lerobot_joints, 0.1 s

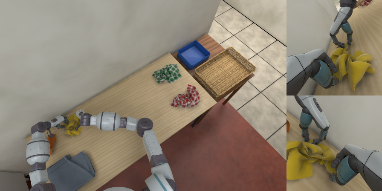R joints 94 20 -65 81 33 -73 49, 906 27 22, 4 1 -100, 99 11 4, 17, tips 21 37 154, 30 75 155, 6 73 155. L joints 105 30 -73 52 103 -62 -53, 959 192 22, 1 -2 -100, -44 90 -2, 14, tips 21 -40 154, 30 -75 155, 6 -73 155. Torso joints 377. Base. Camera 175 -168 1500, 38 -22 -90, -56 -83 -4
{"right_j1.pos": 94.0, "right_j2.pos": 19.5, "right_j3.pos": -64.8, "right_j4.pos": 81.1, "right_j5.pos": 33.0, "right_j6.pos": -73.1, "right_j7.pos": 49.1, "right_grip.pos": 14, "right_thumb_x.pos": 21.0, "right_thumb_y.pos": 36.9, "right_thumb_z.pos": 153.5, "right_index_x.pos": 30.0, "right_index_y.pos": 75.4, "right_index_z.pos": 154.6, "right_middle_x.pos": 5.9, "right_middle_y.pos": 73.5, "right_middle_z.pos": 154.9, "left_j1.pos": 105.0, "left_j2.pos": 30.4, "left_j3.pos": -73.3, "left_j4.pos": 51.7, "left_j5.pos": 103.1, "left_j6.pos": -61.6, "left_j7.pos": -52.6, "left_grip.pos": 12, "left_thumb_x.pos": 21.1, "left_thumb_y.pos": -39.7, "left_thumb_z.pos": 153.9, "left_index_x.pos": 29.9, "left_index_y.pos": -75.3, "left_index_z.pos": 154.6, "left_middle_x.pos": 6.0, "left_middle_y.pos": -73.4, "left_middle_z.pos": 155.0, "t1.pos": 377.5, "forward.pos": 0.0, "left.pos": 0.0, "turn_left.pos": 0.0}

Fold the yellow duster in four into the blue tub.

{"right_j1.pos": 94.0, "right_j2.pos": 19.4, "right_j3.pos": -64.9, "right_j4.pos": 80.6, "right_j5.pos": 32.8, "right_j6.pos": -72.6, "right_j7.pos": 49.0, "right_grip.pos": 6, "right_thumb_x.pos": 21.1, "right_thumb_y.pos": 42.8, "right_thumb_z.pos": 153.5, "right_index_x.pos": 30.0, "right_index_y.pos": 70.4, "right_index_z.pos": 154.6, "right_middle_x.pos": 5.9, "right_middle_y.pos": 67.5, "right_middle_z.pos": 154.9, "left_j1.pos": 104.9, "left_j2.pos": 30.0, "left_j3.pos": -73.2, "left_j4.pos": 51.3, "left_j5.pos": 103.2, "left_j6.pos": -61.4, "left_j7.pos": -52.8, "left_grip.pos": 3, "left_thumb_x.pos": 21.1, "left_thumb_y.pos": -46.5, "left_thumb_z.pos": 152.9, "left_index_x.pos": 30.0, "left_index_y.pos": -70.3, "left_index_z.pos": 154.6, "left_middle_x.pos": 6.0, "left_middle_y.pos": -67.5, "left_middle_z.pos": 154.0, "t1.pos": 377.2, "forward.pos": 0.1, "left.pos": 0.1, "turn_left.pos": 0.0}
